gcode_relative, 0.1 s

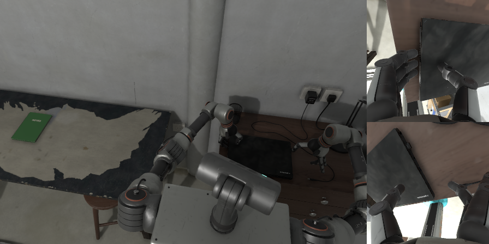R 601 -396 91, 8 24 -97, -37 -89 -26, 87, tips 0 -57 145, 23 102 130, 0 48 146, -23 103 129. L 661 -39 37, -1 -27 -96, -1 -96 27, 39, tips 0 29 145, 23 -28 146, 0 -27 146, -23 -28 146. Base. Camera -229 52 1225, 63 12 -76, 19 -98 0

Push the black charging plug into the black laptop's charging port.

T1 G91 G1 X-3.8 Y-4.3 Z-3.7 A-1.6 B0.4 C-3.7 S69.7
T1 M100 (thumb) 0.0 2.9 0.9
T1 M100 (middle) 0.0 -3.7 -5.3
T2 G91 G1 X-0.2 Y-1.4 Z-4.6 A0.0 B0.0 C0.0 S39.6
